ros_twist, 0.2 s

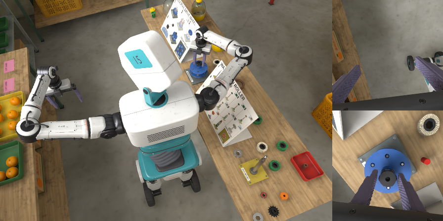R 499 -379 120, 0 1 -100, -60 -80 -1, 46. L 355 455 239, 0 0 -100, 0 -100 0, 128. Base. Camera -511 79 1313, 51 -10 -85, -28 -96 -5

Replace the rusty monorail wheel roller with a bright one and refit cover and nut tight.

right_twist: {linear: {x: -0.002, y: -0.001, z: 0.002}, angular: {x: 0.01, y: 0.00, z: 1.14}}
right_gripper: {position: 0.026}
left_twist: {linear: {x: 0.000, y: 0.000, z: 0.000}, angular: {x: 0.00, y: 0.00, z: 0.00}}
left_gripper: {position: 0.128}
cmd_vel: {linear: {x: 0.000, y: 0.000}, angular: {z: 0.00}}
